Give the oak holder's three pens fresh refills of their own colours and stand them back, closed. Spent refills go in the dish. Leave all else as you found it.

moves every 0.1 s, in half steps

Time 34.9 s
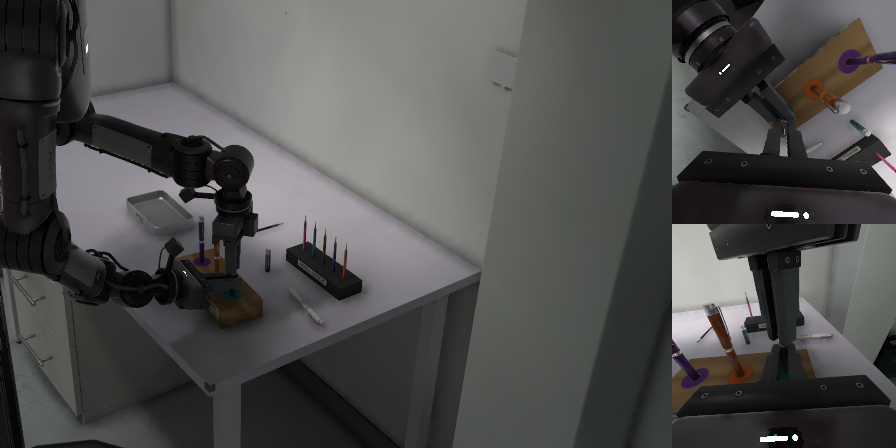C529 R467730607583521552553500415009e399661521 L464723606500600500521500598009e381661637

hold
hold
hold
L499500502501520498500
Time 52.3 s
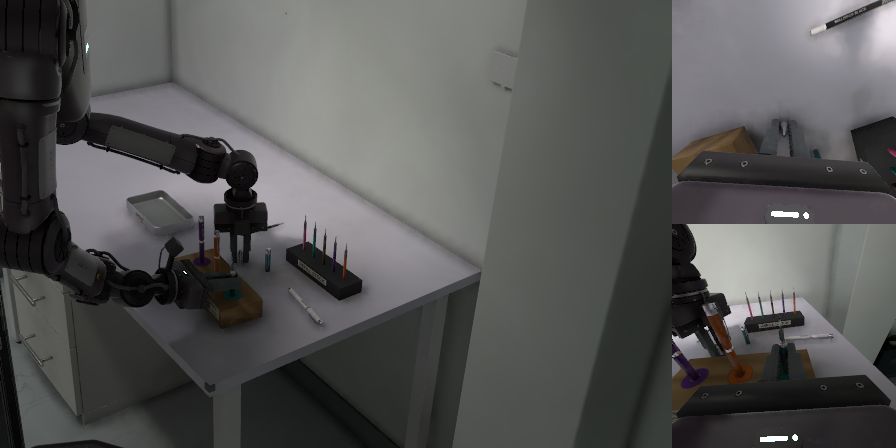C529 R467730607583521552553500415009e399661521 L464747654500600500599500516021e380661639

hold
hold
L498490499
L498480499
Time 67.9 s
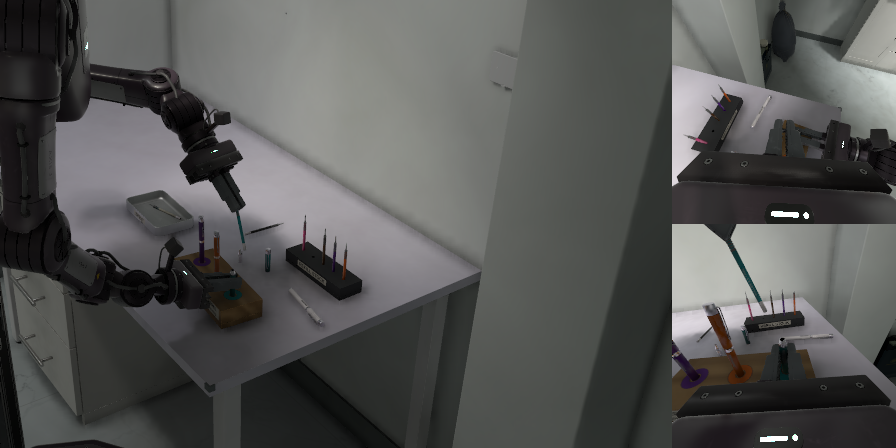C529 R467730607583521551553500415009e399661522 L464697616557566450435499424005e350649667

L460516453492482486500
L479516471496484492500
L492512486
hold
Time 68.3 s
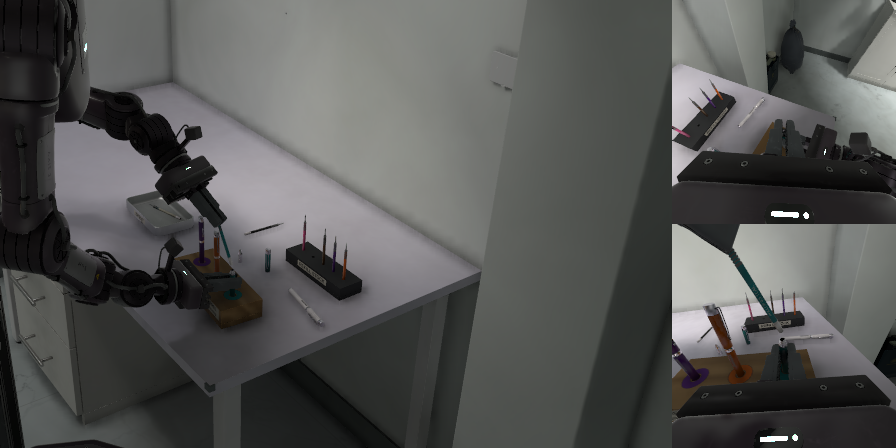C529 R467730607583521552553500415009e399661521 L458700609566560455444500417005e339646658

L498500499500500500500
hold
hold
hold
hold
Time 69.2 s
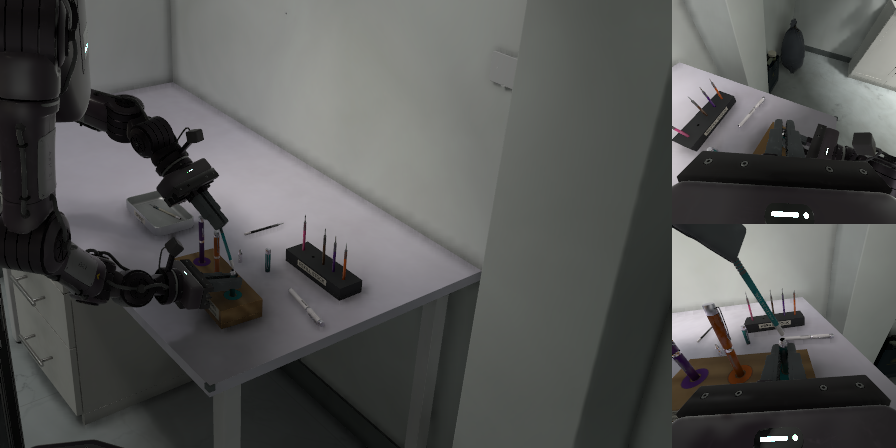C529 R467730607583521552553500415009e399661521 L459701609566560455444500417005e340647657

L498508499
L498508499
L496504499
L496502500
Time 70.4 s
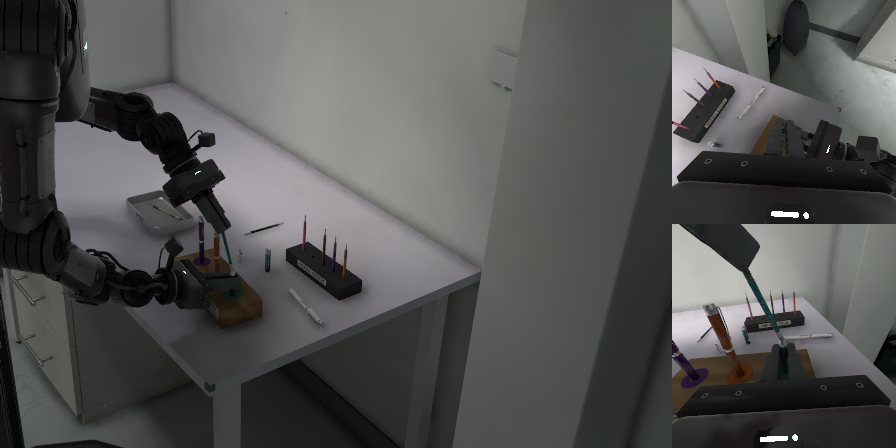C529 R467730607583521552553500415009e399661521 L461703608556573462444500417005e346651656

L522500482518500526500
L519502484517500523500
L512500490510500514500
hold
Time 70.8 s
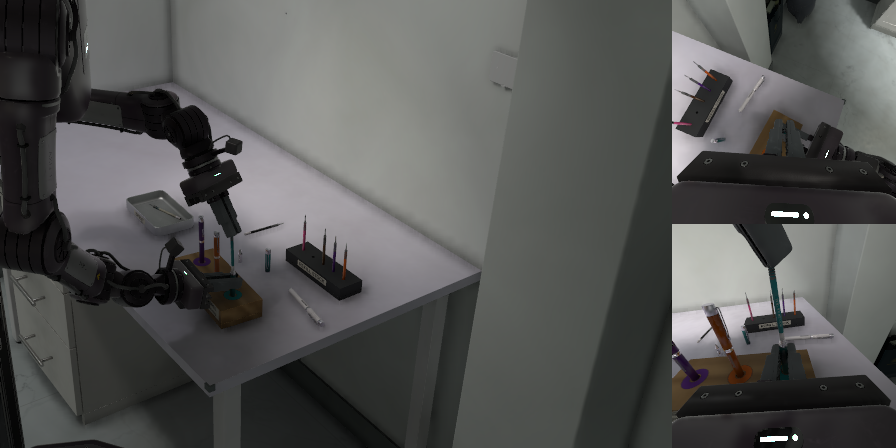C529 R467730607583521552553500415009e399661521 L465703605543586471444500417005e359657650

hold
hold
L498504499
L499512497
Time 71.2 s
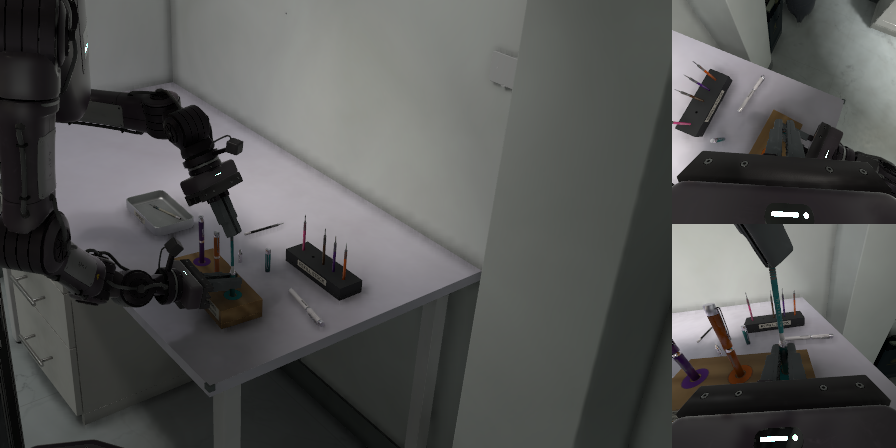C529 R467730607583521552553500415009e399661521 L465704605543586471444500417005e359657650

L501526498
L500538500
L498548499
L496552499
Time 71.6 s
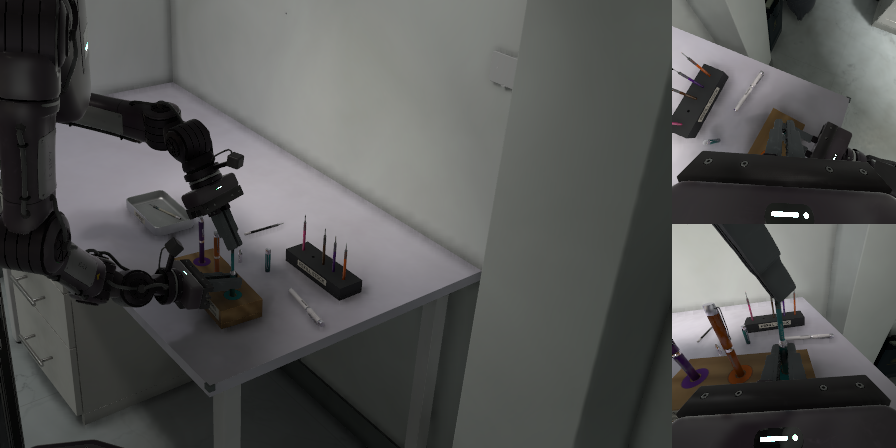C529 R467730607583521552553500415009e399661521 L465712605543586471444500417005e359657653

L498548499
L498540499
L498526499
L498514499500500500517
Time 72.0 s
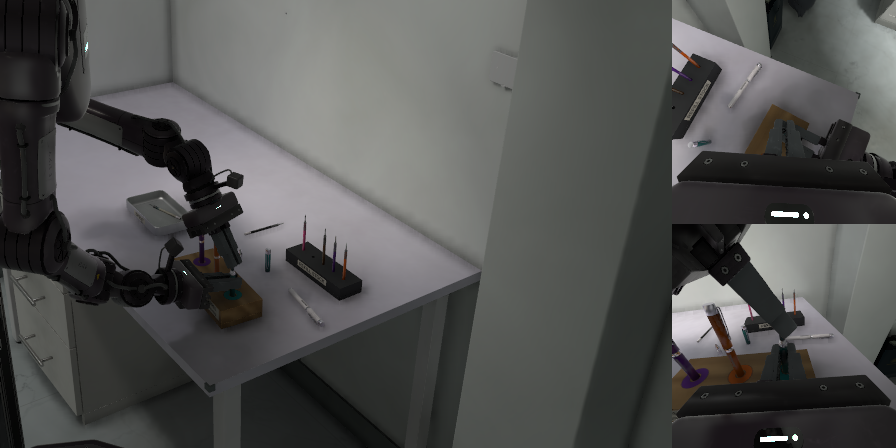C529 R467730607583521552553500415009e399661521 L465721605543585471444500417005e361657654

hold
L498500499
hold
hold
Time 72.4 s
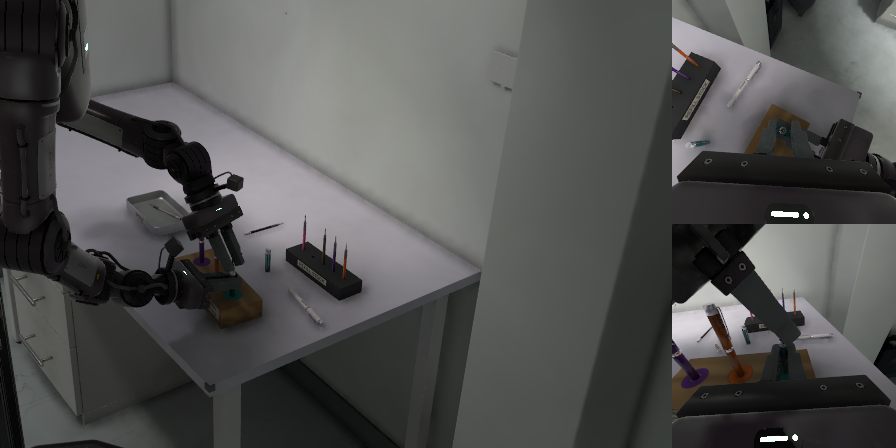C529 R467730607583521552553500415009e399661521 L465721605543585471444500417022e361657654

hold
L498498499
L496488500
L495476502
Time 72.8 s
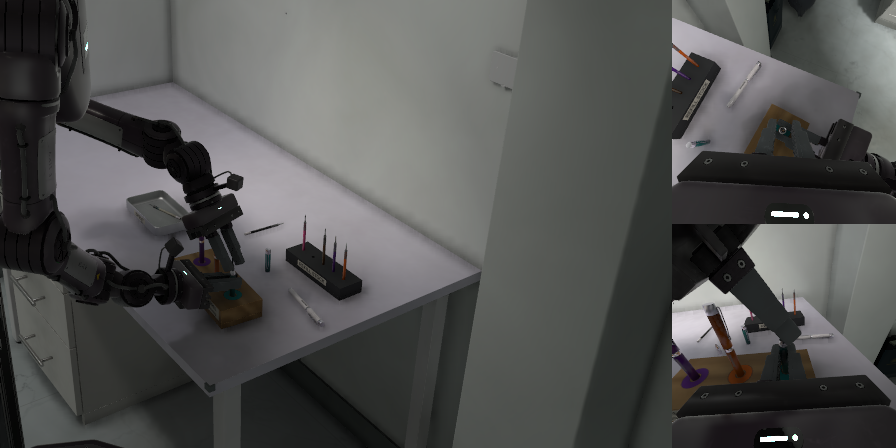C529 R467730607583521552553500415009e399661521 L465720605543585471444500417022e360657654

L496460505497498497500
L496446509491492495503
L502444522481480495500
L507452537470468495500
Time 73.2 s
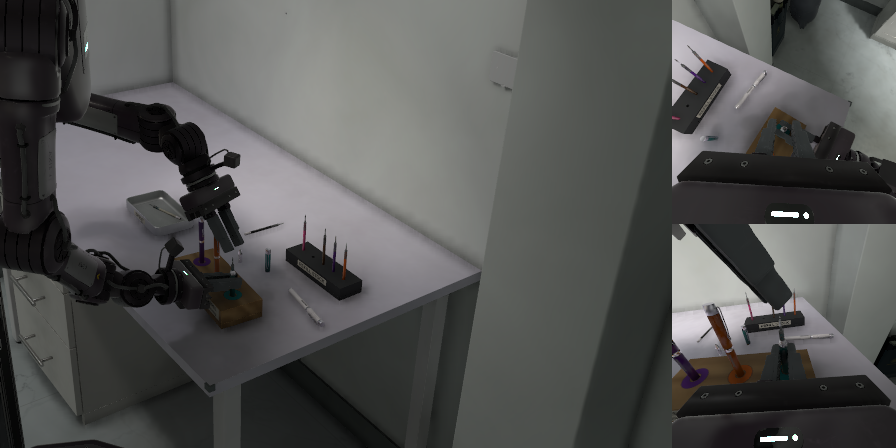C529 R467730607583521552553500415009e399661521 L465710608548582468450495413022e355655653

L511470555463454501500
L514488570460442511500
L513508573462432522500
L509522574466428528500
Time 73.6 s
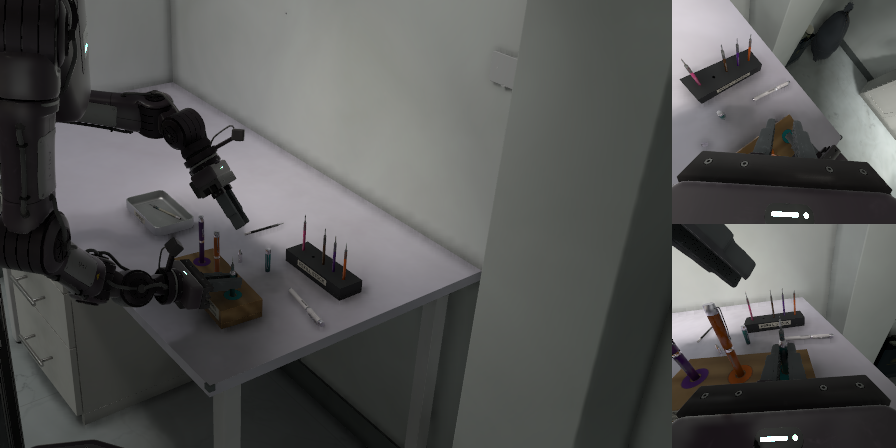C529 R467730607583521552553500415009e399661521 L468707622556576468491467406025e351655644

L506530570469426531500
L503536567471424532500e522506436
L498542561473424533500e528506438
L493546557475424533500
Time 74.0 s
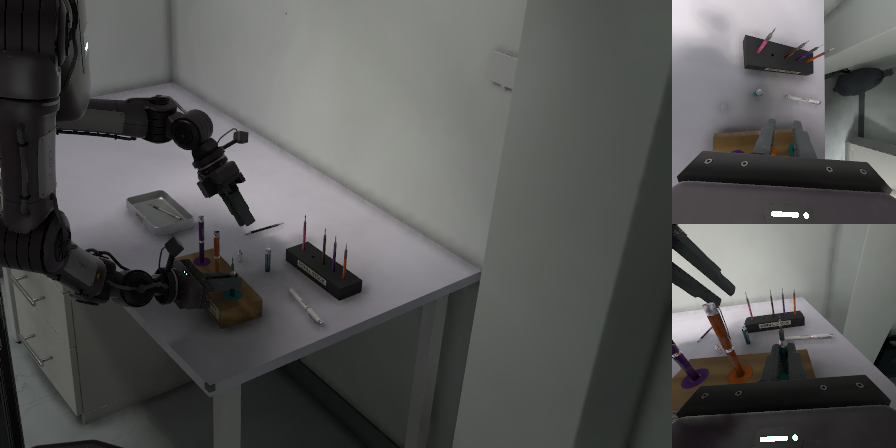C529 R467730607583521552553500415009e399661522 L469715637551584480551452428025e356657631

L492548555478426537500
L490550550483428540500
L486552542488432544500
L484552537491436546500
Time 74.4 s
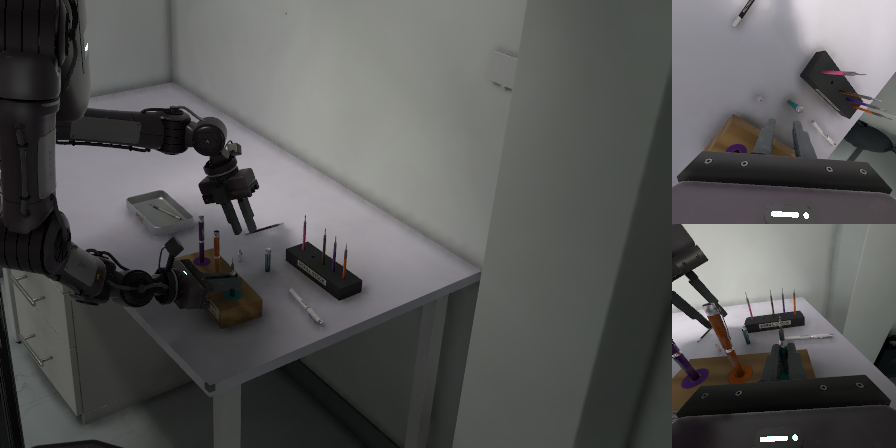C529 R467730607583521552553500415009e399661522 L467727648531594491591467475025e366659626

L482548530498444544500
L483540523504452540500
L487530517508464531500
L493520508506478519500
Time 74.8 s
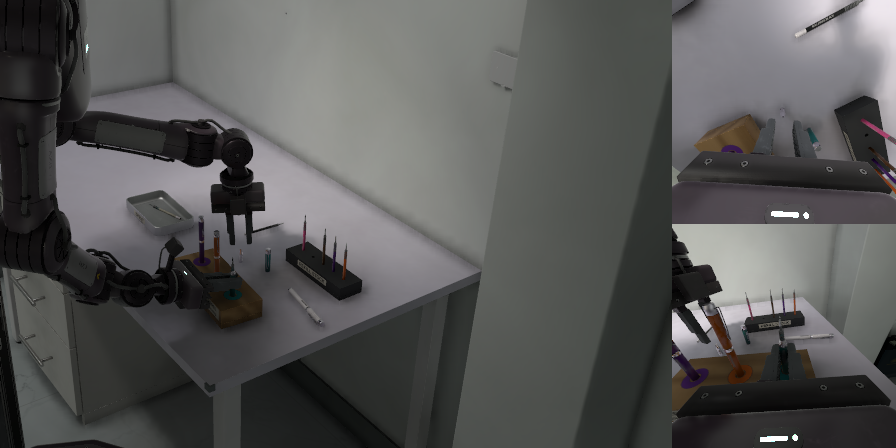C529 R467730607583521552553500415009e399661521 L464736653504600499599496511025e375661635

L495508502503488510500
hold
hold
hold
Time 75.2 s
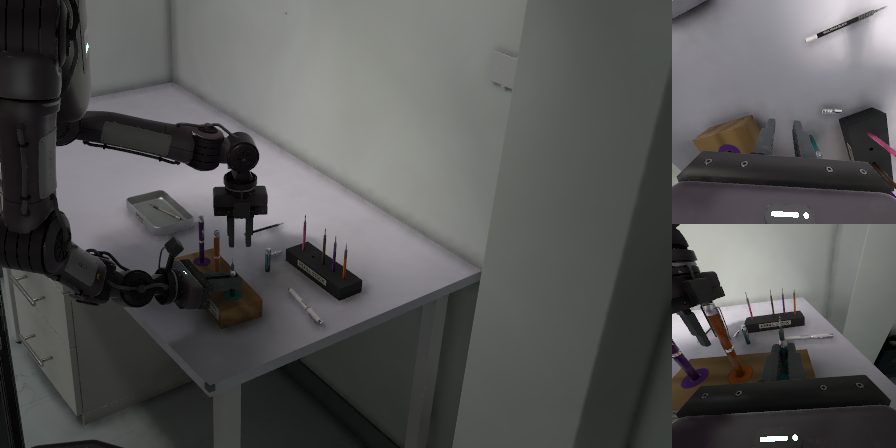C529 R467730607583521552553500415009e399661522 L464737653500600500599500516025e377661636

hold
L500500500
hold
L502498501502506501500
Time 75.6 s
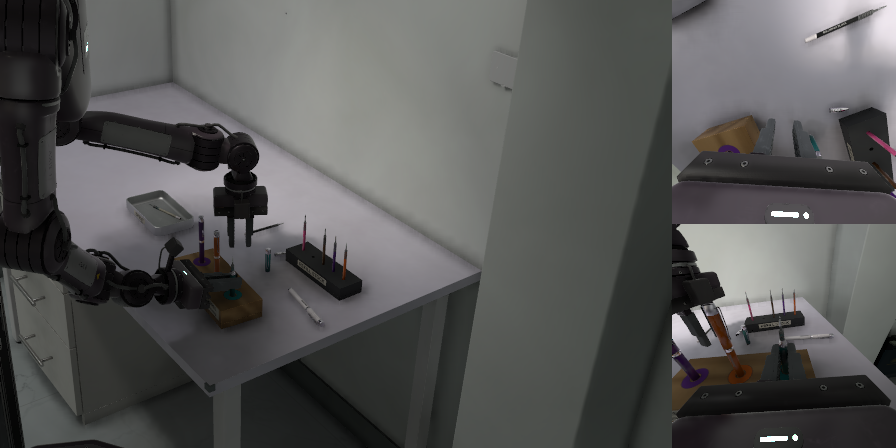C529 R467730607583521552553500415009e399661521 L464738654500600500599500516025e377661636

L509496505504518500500
L520494510507534498500
L529490513511552498500
L536488518511568498500
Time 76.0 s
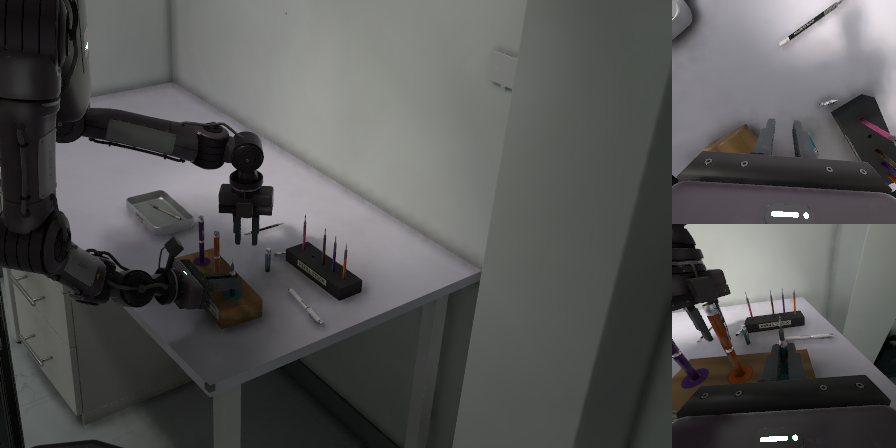C529 R467730607583521552553500415009e399661521 L468736656501600506600499491025e380661642

L540486519507578498500
L539488515503582499500
L538492512502584501500e538494529
L534498511500582500500e541492533
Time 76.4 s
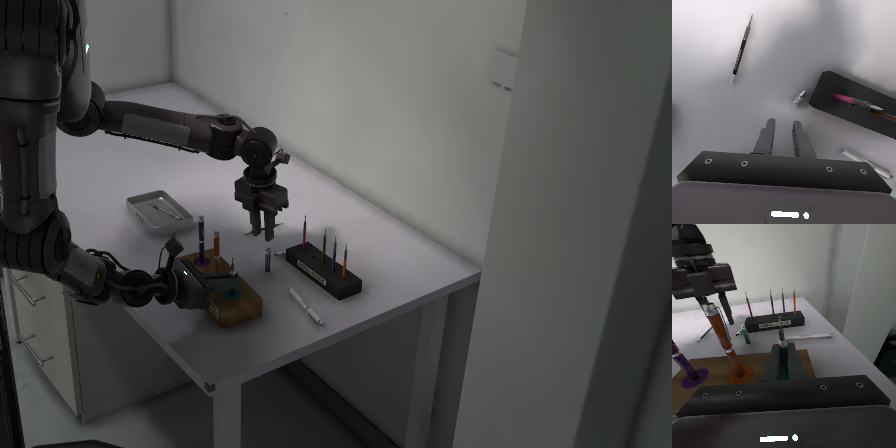C529 R467730607583521552553500415009e399661521 L477734659506600507576500435025e386660649

L531506509500574500500e538490529
L521512506500560500500
L514514503501542498500
L506510500501524498500
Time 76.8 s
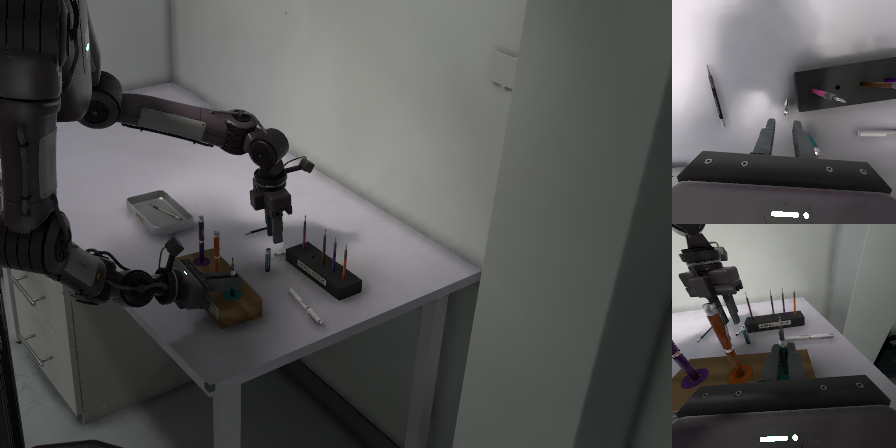C529 R467730607583521552553500415009e399661521 L483737661509600504539500408025e393658655

L501502498
hold
hold
hold
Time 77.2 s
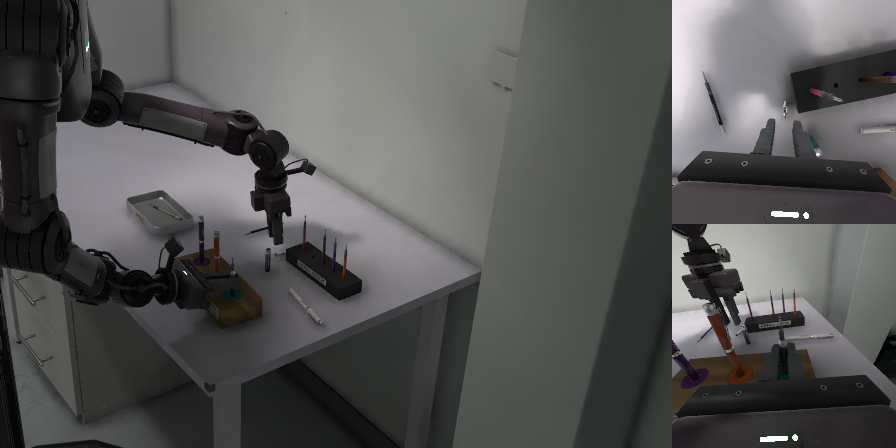C529 R467730607583521552553500415009e399661521 L483737661509600504535500406025e393658655

L498504499
L500510500
L500518500
L501526498
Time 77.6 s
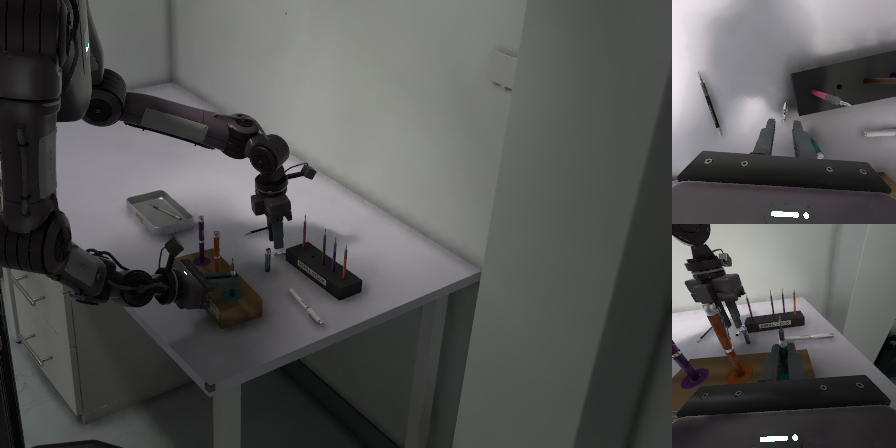C529 R467730607583521552553500415009e399661521 L483741661509600504535500406025e394658656

L501530498
L500526500
L498520499
L498512499
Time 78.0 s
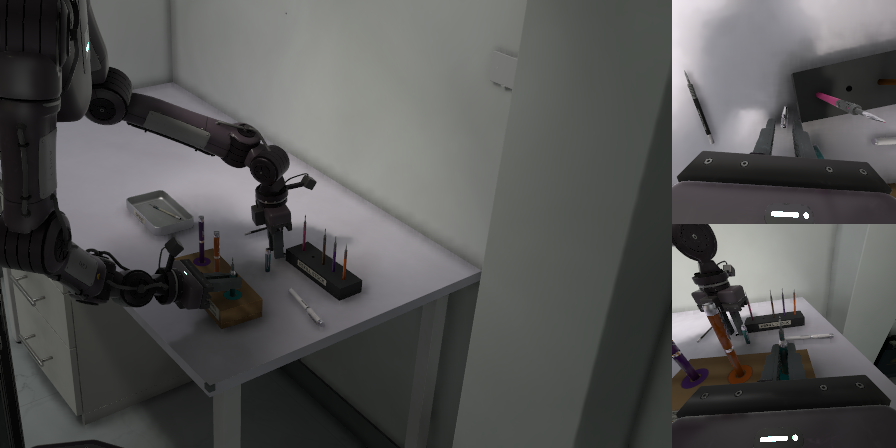C529 R467730607583521552553500415009e399661521 L483747661509600504535500406025e396657656

L499506497
hold
hold
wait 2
L498502499
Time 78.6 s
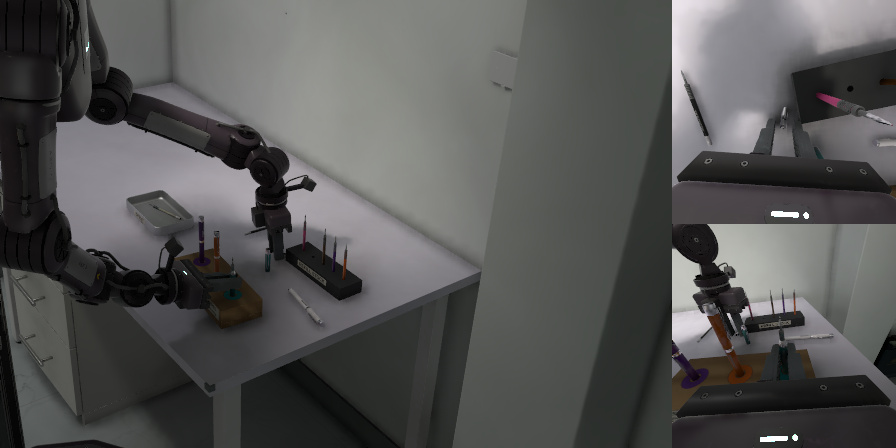C529 R467730607583521552553500415009e399661521 L483747661509600504535500406025e397657656

L500504500
L500504500
L498502499
L498504499
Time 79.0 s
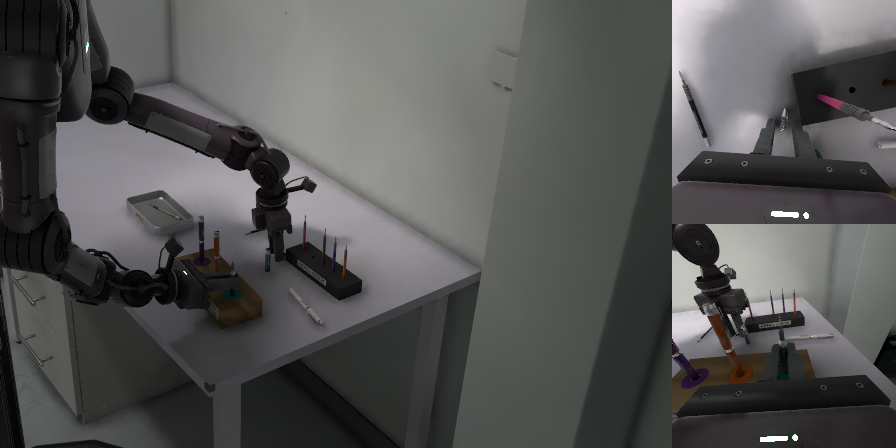C529 R467730607583521552553500415009e399661521 L484748661509600504535500406025e397657656

L498506499
L498498499
hold
hold
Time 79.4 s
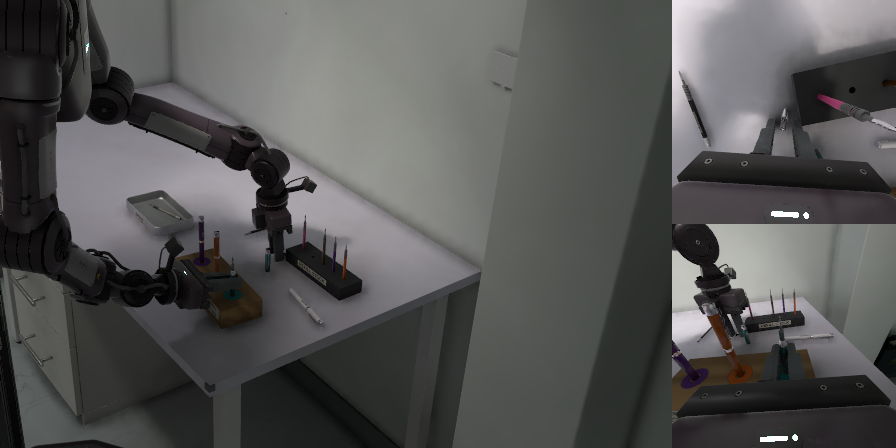C529 R467730607583521552553500415009e399661521 L484748661509600504535500406025e397657656

hold
hold
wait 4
L498498499498500499475
hold
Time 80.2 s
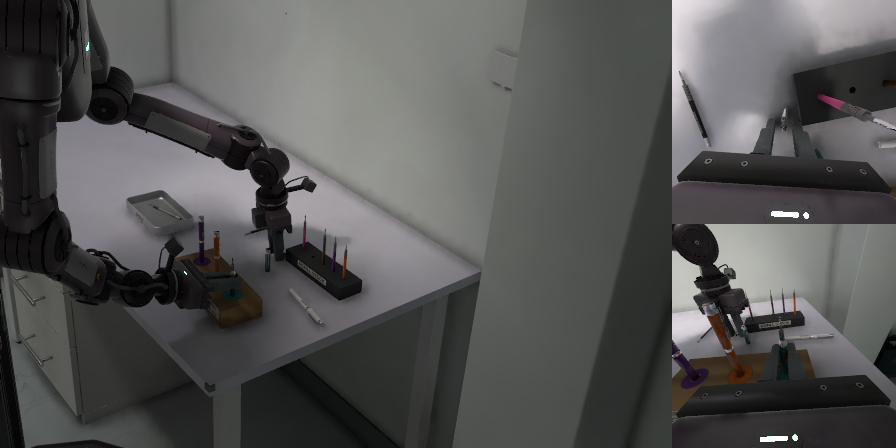C529 R467730607583521552553500415009e399661521 L484748661509600503535499406025e397657656

L497498497
hold
hold
hold
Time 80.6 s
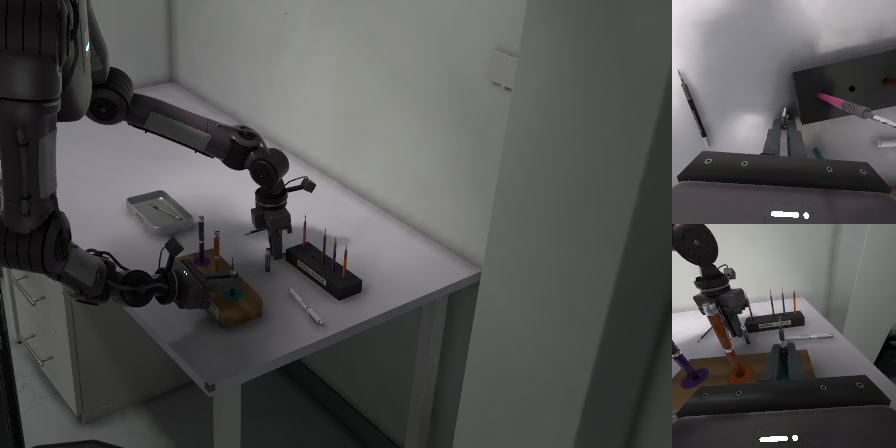C529 R467730607583521552553500415009e399661521 L483748661509600503535499406009e397657656

hold
L500492500
L500482500
L498472499
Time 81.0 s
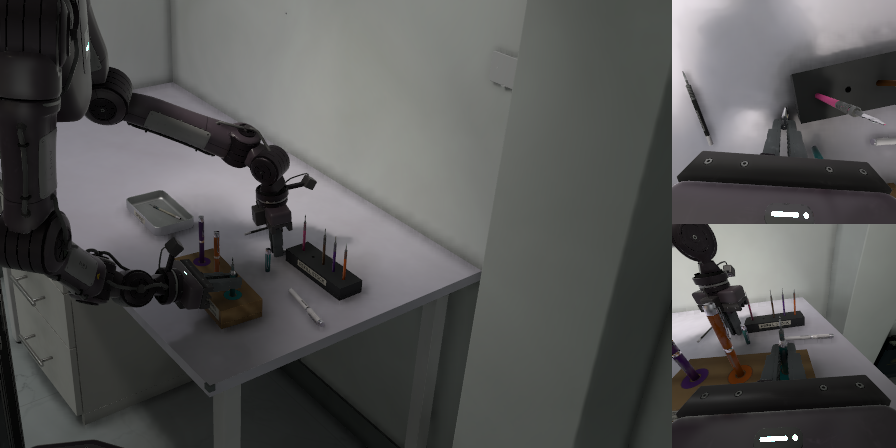C529 R467730607583521552553500415009e399661521 L484746661509600503535499406009e396657656

L496464499
L496456499
L498452499
L500454500
